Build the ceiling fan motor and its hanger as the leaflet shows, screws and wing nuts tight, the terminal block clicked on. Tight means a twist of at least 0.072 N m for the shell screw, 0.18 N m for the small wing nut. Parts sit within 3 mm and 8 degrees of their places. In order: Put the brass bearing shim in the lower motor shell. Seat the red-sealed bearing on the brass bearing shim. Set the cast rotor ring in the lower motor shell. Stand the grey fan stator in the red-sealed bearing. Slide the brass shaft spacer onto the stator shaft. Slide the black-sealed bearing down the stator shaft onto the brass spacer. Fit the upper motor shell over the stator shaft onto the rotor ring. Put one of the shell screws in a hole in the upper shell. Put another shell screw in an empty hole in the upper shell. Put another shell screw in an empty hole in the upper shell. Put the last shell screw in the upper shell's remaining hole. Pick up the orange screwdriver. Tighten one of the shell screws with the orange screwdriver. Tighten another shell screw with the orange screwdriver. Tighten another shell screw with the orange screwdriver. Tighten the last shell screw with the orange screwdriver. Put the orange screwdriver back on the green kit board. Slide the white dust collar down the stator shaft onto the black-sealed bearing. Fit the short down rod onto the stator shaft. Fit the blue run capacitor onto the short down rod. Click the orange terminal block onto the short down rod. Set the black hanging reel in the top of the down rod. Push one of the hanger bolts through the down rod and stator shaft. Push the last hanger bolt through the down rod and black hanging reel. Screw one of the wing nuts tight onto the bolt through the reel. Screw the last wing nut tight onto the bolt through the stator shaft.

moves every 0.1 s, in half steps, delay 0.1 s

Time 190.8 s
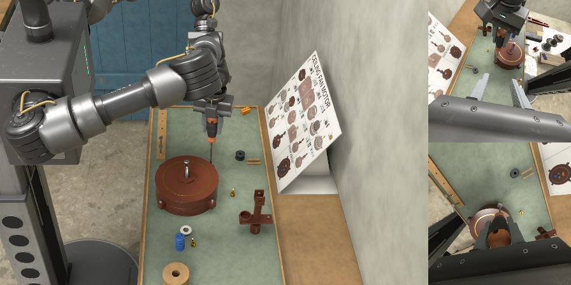C543 R509773554500600499591500458032e498683498 L503753598503571429400500495046e452717682

R500502500500622500500e501502498
R500502500500622500500e501500498
R500502500500622500500e501500498
R500502500500622500500e501500498
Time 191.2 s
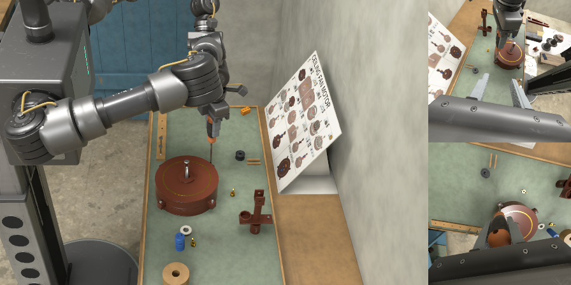C543 R510773554500600500524500403032e498683497 L503752598503571429400500495046e452717682

R498502499500622500500e501500498
R499502502500622500500e501502496
R499502502502622501500e501500498
R499502502502622501500e501500496
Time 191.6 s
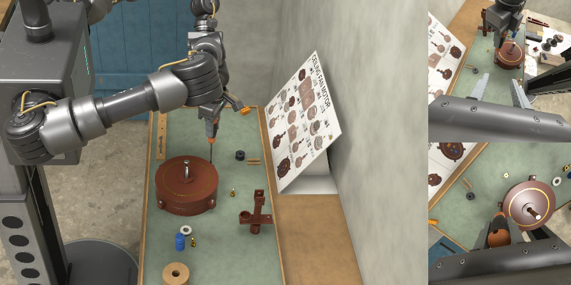C543 R510773554500600500439500421032e498683497 L503753598503571430400500495046e452717682

R499502502502622501500e503506499
R499502502502622501500e501500498
R499502502502620501500
R499502502503608499500e501500498
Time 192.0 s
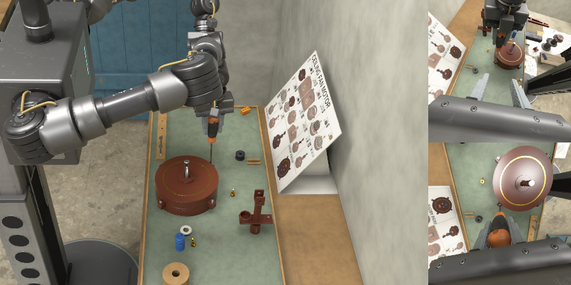C543 R509773553500600500400500499032e498683497 L503753598503571430400500495046e452717682

R499502502503592499500
R499496502502556501500e501498498
R501490503502514501500
R501490503502464501500
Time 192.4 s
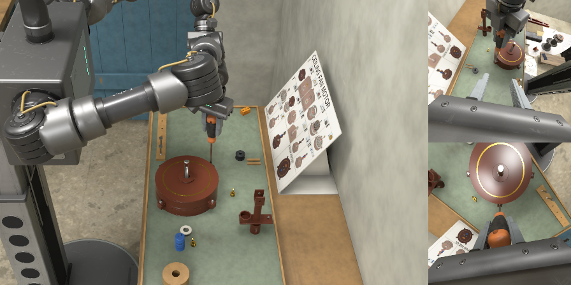C543 R509773554500600499413500550032e498682497 L503753598503571430400500495046e452717682

R498494499501426498500
R499496497501400498500
R500498500500386500500
R500500500500380500500
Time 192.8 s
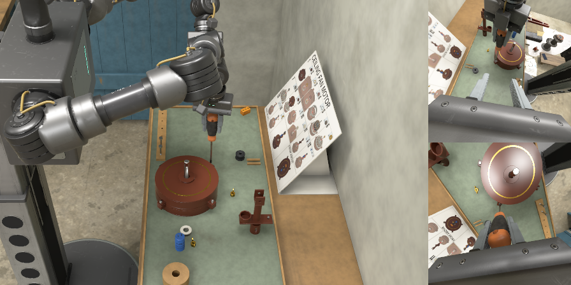C543 R509772554501600500400501495032e497678498 L503753598503571429400500495046e452717682

R500500500500380500500
R500498500500380500500
R500498500500378500500e483468513
R498498499500380500500
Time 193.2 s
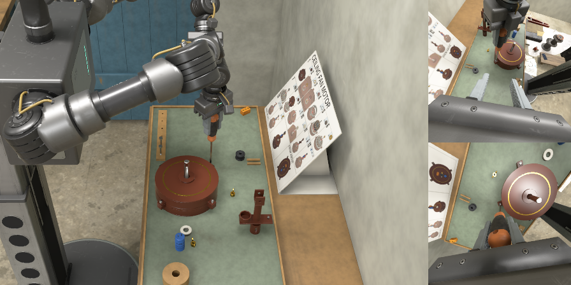C543 R509772554500600501441500419032e494673500 L503753598503571429400500495046e452717682

R498498499500380500500e491484508
R500498500500380500500e500498500
R501500498502378501500e500500500
R501500498502378501500e498496499
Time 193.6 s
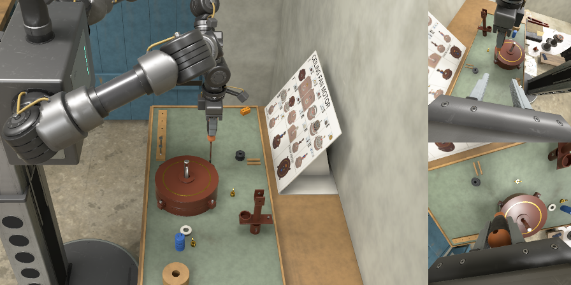C543 R509772554499600500527500404032e493671501 L503753598503571429400500495046e452717682

R500500500501380498500e500500500
R500498500501378498500e502502501
R498500499500378500500e499500502
R498500499500378500500e500502500
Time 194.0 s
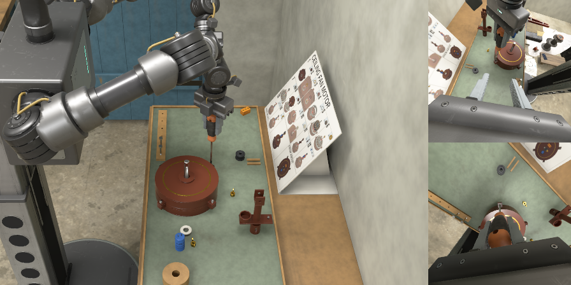C543 R509772554500600500592500460032e493670502 L503753598503571429400500495046e452717682

R498500499500378500500e500502500
R501498498500378500500e497496503
R501498498500380500500e497494503
R498498499500392500500e502502501
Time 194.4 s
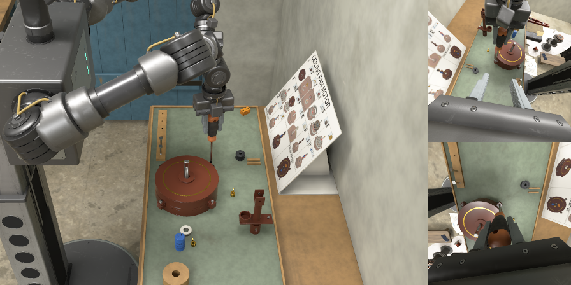C543 R509772554500600500588500547032e492670502 L503753598503571430400500495046e452717682

R500498500500408500500
R501500498500444500500
hold
R498500499500496500500
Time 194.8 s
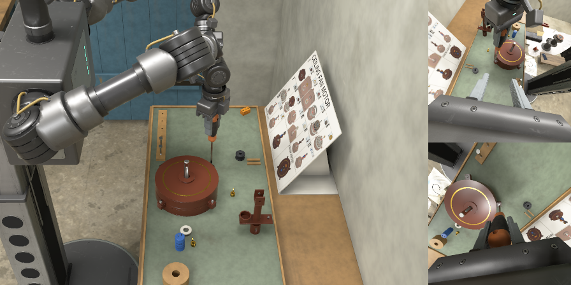C543 R509772554500600500551500586032e492669502 L503753598503571429400500495046e452717682

R500498500
hold
hold
hold
R500506500
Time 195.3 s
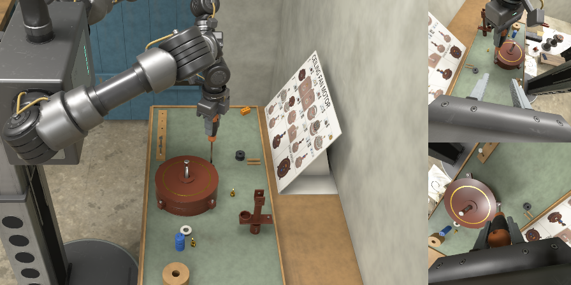C543 R509772554500600500551500586032e492669502 L503753598503571429400500495046e452717682

R498512499500506500500
R498510499500538500500
R500504500500574500500
R502502501500600500500
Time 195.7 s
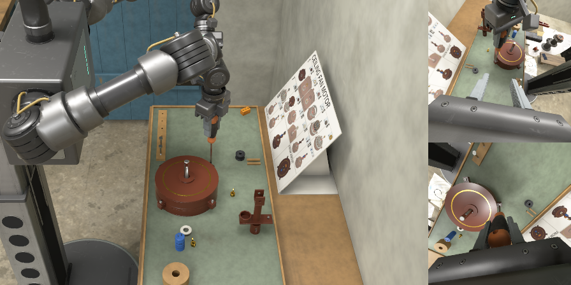C543 R509773554500600499572501569032e493672502 L503753598503571429400500495046e452717682

R502502501500614500500
R500502500500620500500
R500502500501622498500
R501502498503622499500
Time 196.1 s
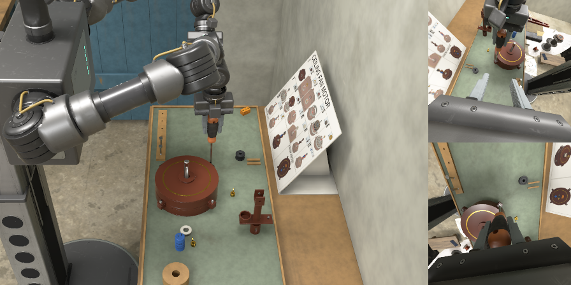C543 R509773554500600499599500490032e496679500 L503753598503571429400500495046e452717682

R501502498502622501500
R500502500502622501500e507520490
R500502500500622500500e503510497
R499502502500620500500e500500500
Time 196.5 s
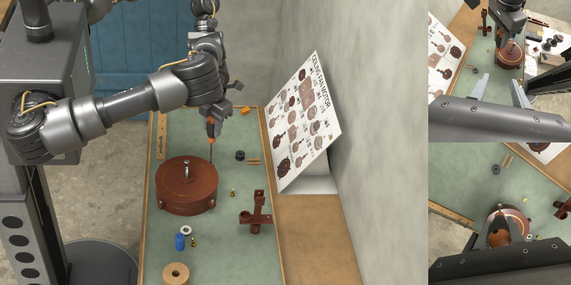C543 R509773554500600500554500416032e498683497 L503753598503571430400500495046e452717682

R499502502500620500500
R500502500500620500500e501502498
R500502500502624501500e501500496
R500502500502622501500e501500496
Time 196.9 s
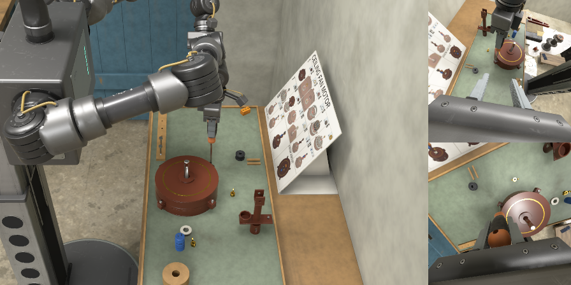C543 R510773554500600500468500405032e498683497 L503753598503571429400500495046e452717682

R499502502502620501500e501500498
R499502502502622501500e501500498
R499502502500622500500e500500500
R499502502502620501500e502506501
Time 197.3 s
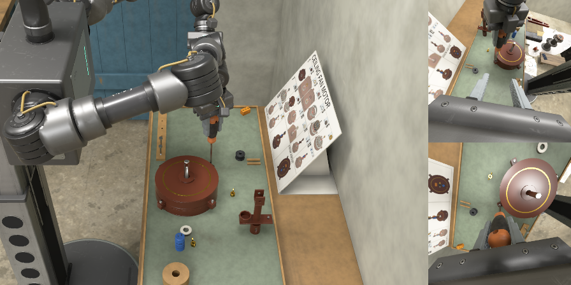C543 R509773554500600500406500466032e498683498 L503753598503571430400500495046e452717682

R500502500502618501500e501500496
R500502500503610499500
R499502502503592499500e501500498
R499496502502556501500
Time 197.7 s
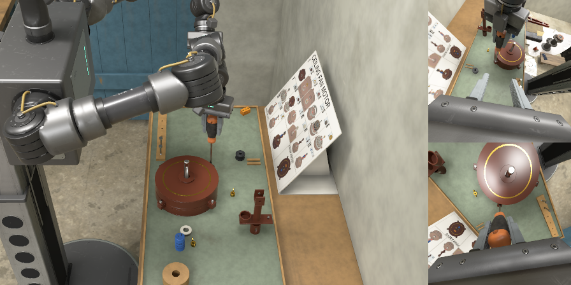C543 R509773553501600500409501542032e498683497 L503753598503571430400500495046e452717682

R501488503502514501500
R499488502502466501500e496482501
R500494500500426500500e492476504
R501498498501400498500
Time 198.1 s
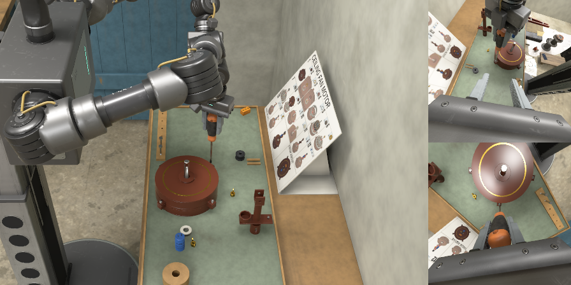C543 R509772554500600500403500526032e497680498 L503753598503571429400500495046e452717682

R500498500501386498500
R500498500500382500500
R500500500500378500500
R500500500500376500500
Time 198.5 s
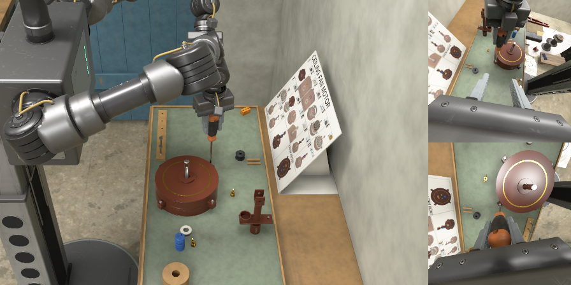C543 R510772554500600501418500443032e495675499 L503753598503571429400500495046e452717682

R498498499500378500500e485470514
R500498500500378500500
R500498500500380500500e492486506
R501500498500378500500e501502498
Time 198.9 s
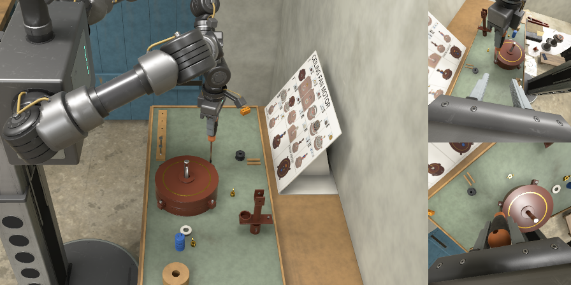C543 R509772554500600500493500400032e493670502 L503753598503571429400500495046e452717682

R501500498502378501500e503504497
R501500498502378501500e500498500
R498498499500380500500e497496501
R497498501500380500500e499502502
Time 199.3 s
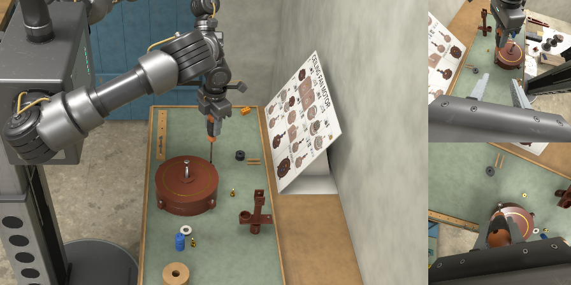C543 R509772554499600500573501432032e493670502 L503753598503571430400500495046e452717682

R498498499500378500500e500500500
R501500498500378500500e500500500
R501500498500378500500e500500500
R500500500500380500500e497496501
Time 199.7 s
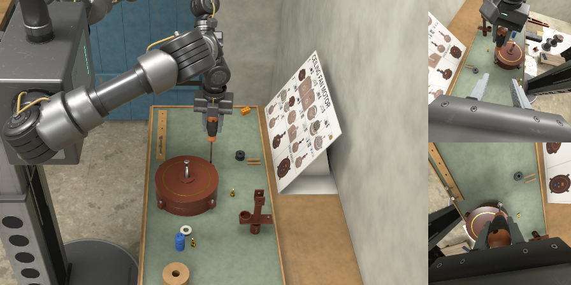C543 R509772554500600499599500515032e493671502 L503753598503571429400500495046e452717682

R500498500500380500500e501502498
R498498499500390500500
R498500499500410500500e503504497
R500500500500446500500
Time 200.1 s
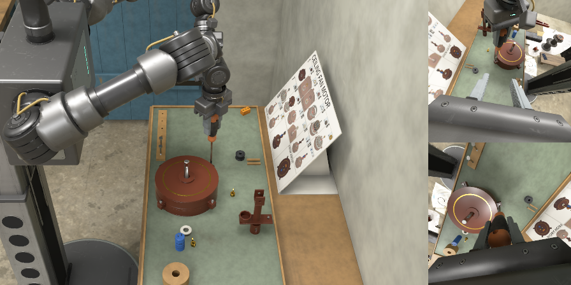C543 R509772554500600499559500581032e493670502 L503753598503571429400500495046e452717682

R501500498500478500500
hold
hold
R500506500
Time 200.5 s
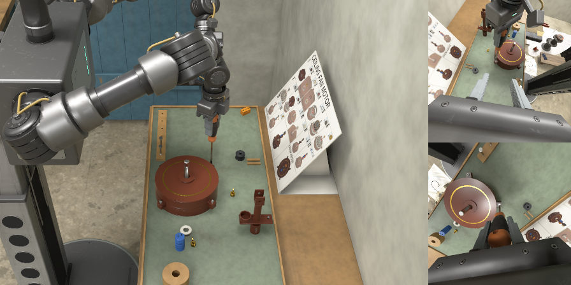C543 R509772554500600499550500586032e493671502 L503753598503571429400500495046e452717682

R500512500500506500500
R500510500500538500500
R500504500500574500500
R502502501500602500500
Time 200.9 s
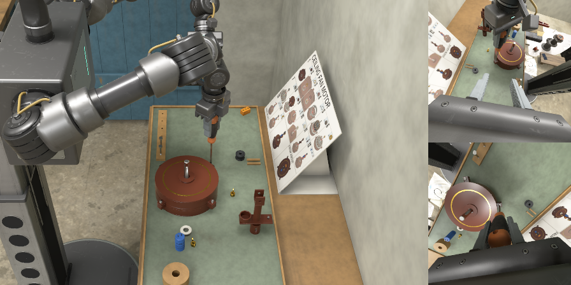C543 R509773554500600499571501570032e494674501 L503753598503571429400500495046e452717682

R500502500500616500500
R500502500503620499500
R501502498503624499500
R500502500502622501500
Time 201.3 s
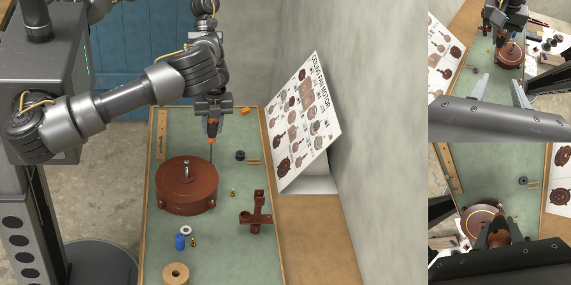C543 R509773554500600499600500491032e497680499 L503753598503571429400500495046e452717682

R500502500500622500500e507518492
R500502500500624500500e504510495
R500502500500624500500e502502494
R500502500500622500500e502508501
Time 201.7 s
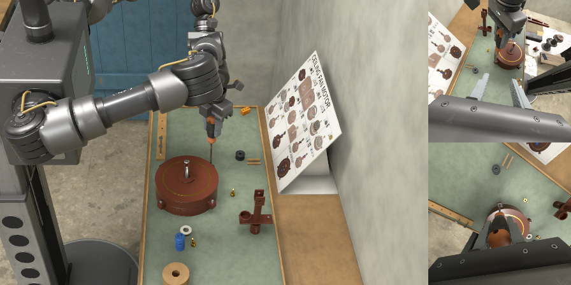C543 R509773554500600500554500416032e498683497 L503753598503571429400500495046e452717682

R499502502500620500500e501502498
R500502500500620500500e501500498
R500502500502622501500e502500494
R500502500502624501500e501500496
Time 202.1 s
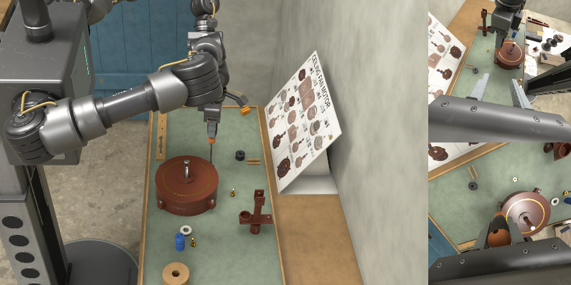C543 R510773554500600500468500405032e498683497 L503753598503571429400500495046e452717682

R499502502500622500500e501502498
R499502502500620500500e500502500
R499502502500620500500e501502496
R499502502502622501500e501500496
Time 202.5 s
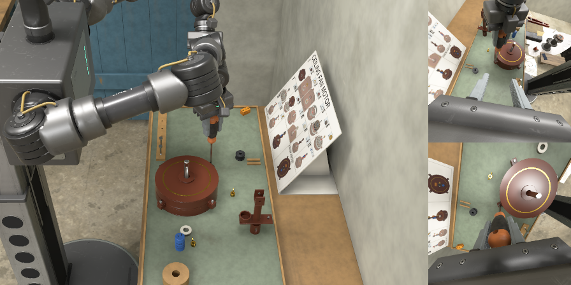C543 R509773554500600500406500466032e498683498 L503753598503571430400500495046e452717682

R500502500503618499500e501498498
R500502500503610499500e502500494
R499500502502592501500
R501494503500556500500
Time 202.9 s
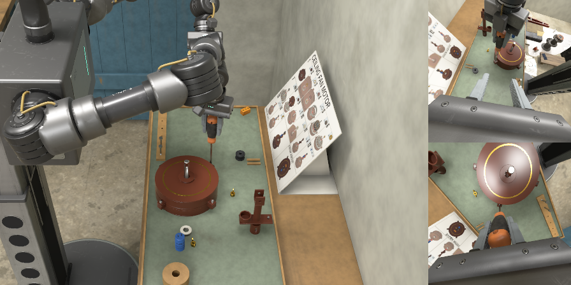C543 R509773554500600500410501543032e498683497 L503753598503571430400500495046e452717682

R499488502502514501500e503508497
R500488500502466501500e501494490
R501496498501426498500
R501498498501398498500
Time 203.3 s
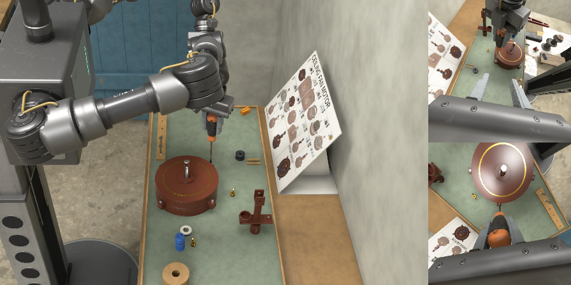C543 R510772554501600500403501526032e498683497 L503753598503571430400500495046e452717682

R498500499500386500500
R500498500500380500500e489468509
R499498502500380500500
R500498500500380500500
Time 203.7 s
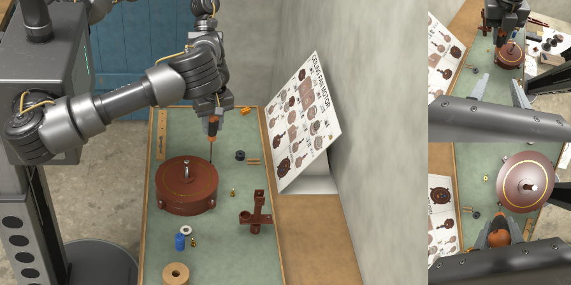C543 R510772554500600501418500443032e496677498 L503753598503571429400500495046e452717682

R498500499500378500500e485470514
R500500500500378500500
R500498500501378498500
R500498500500378500500e492484506
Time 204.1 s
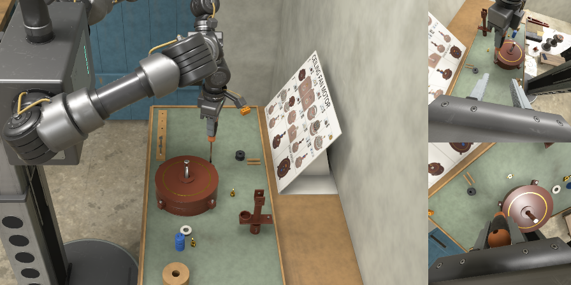C543 R509772554500600500494500400032e493671501 L503753598503571429400500495046e452717682

R501498498500380500500e500498500
R501500498502380501500e503504499
R501500498502378501500e500500500
R498500499500378500500e499500502
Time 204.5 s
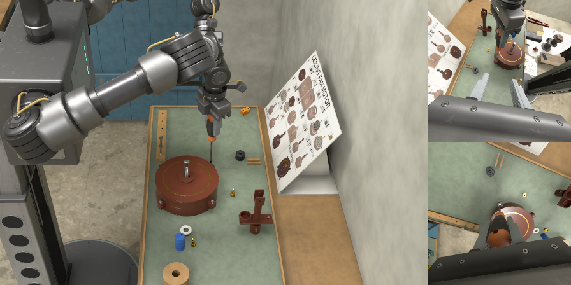C543 R510772554499600500573501432032e493670502 L503753598503571430400500495046e452717682

R498498499500378500500e499500502
R498498499500380500500e499500502
R500498500500380500500e499500502
R500500500500376500500e500502500
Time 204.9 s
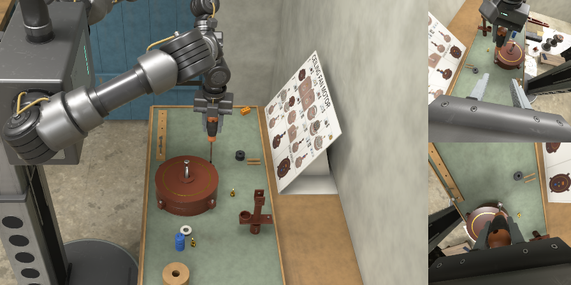C543 R509772554500600499599500515032e493670502 L503753598503571429400500495046e452717682

R501500498500380500500e499500502
R499500497500390500500e500498500
R498498499500408500500e503504499
R500500500500444500500
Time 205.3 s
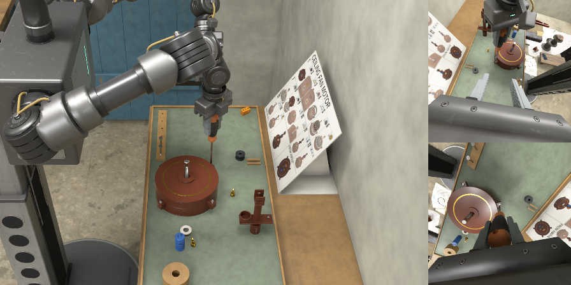C543 R509772554500600499558500581032e493671502 L503753598503571429400500495046e452717682

hold
hold
R498498499500500500500
R498500499
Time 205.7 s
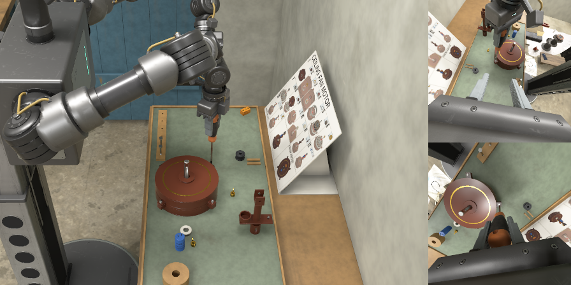C543 R509772554500600499551500586032e493671502 L503753598503571429400500495046e452717682

R500506500
R500512500500504500500
R500508500500532500500
R500504500500562500500
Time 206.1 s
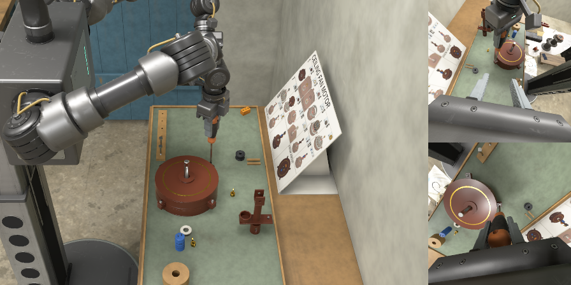C543 R509773554500600499559501581032e493673502 L503753598503571429400500495046e452717682

R500500500500584500500
R500500500503596499500
R500500500503602499500
R500500500502602501500
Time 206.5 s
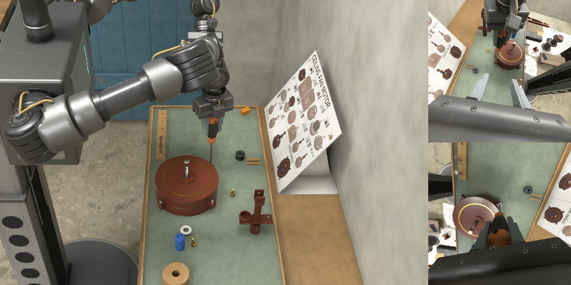C543 R509773554500600499596500527032e496678500 L503753598503571429400500495046e452717682

R500500500500602500500
R500500500500602500500
R500500500500602500500
R500500500502602501500e504508493
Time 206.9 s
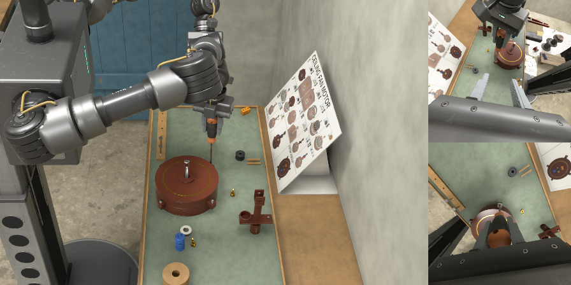C543 R509773554500600499589500454032e498683498 L503753598503571429400500495046e452717682

R500500500502602501500
R500500500500602500500e501500498
R499500502500602500500e500500500
R499500502500602500500e499494497
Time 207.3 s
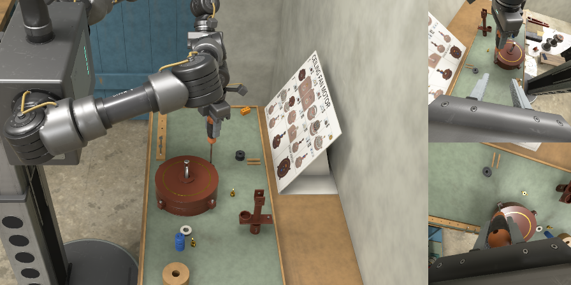C543 R510773554499600500533500405032e498683497 L503753598503571430400500495046e452717682

R499500502500602500500e501500498
R500500500502602501500e501500496
R500500500502602501500e502500494
R498500499503602499500e501500496
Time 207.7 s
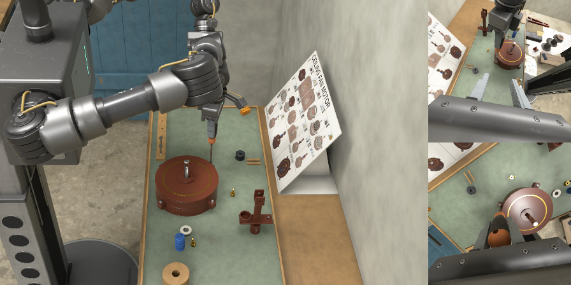C543 R510774554500600500459500409032e498683497 L503753598503571430400500495046e452717682

R499500502500602500500e501502498
R499500502500600500500e501500498
R499500502502600501500e501500496
R500500500503602499500
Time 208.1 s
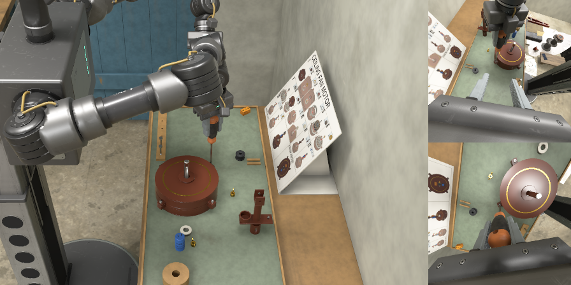C543 R509774554500600500408500460032e498683498 L503753598503571429400500495046e452717682

R500500500503604499500e501500496
R500500500500492500500e500500500 L500500500
Re500502500
hold
